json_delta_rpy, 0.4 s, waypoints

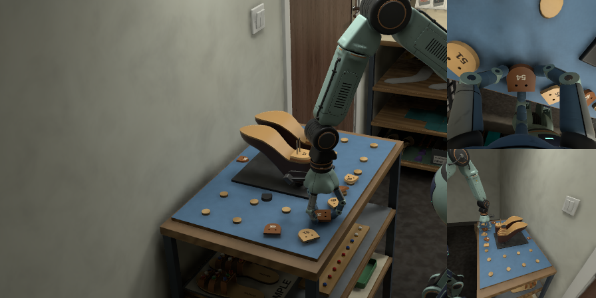R 344 259 28, 0 0 -100, -14 -99 0, 49, tips 0 -33 146, 28 16 146, -28 16 146. Base. Camera -188 1582 1001, 47 -75 -47, -86 -50 -7

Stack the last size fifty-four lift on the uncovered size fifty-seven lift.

{"arm": {"position": {"x": 0.1, "y": 0.0, "z": 6.0}, "grip": 0.24, "thumb": {"thumb_x": 0.0, "thumb_y": 10.2, "thumb_z": -3.2}, "index": {"index_x": -12.4, "index_y": -6.4, "index_z": -4.4}, "middle": {"middle_x": 12.3, "middle_y": -7.6, "middle_z": -4.4}}, "base": {"forward": 0.0, "left": 0.2, "turn_left": 0.0}}
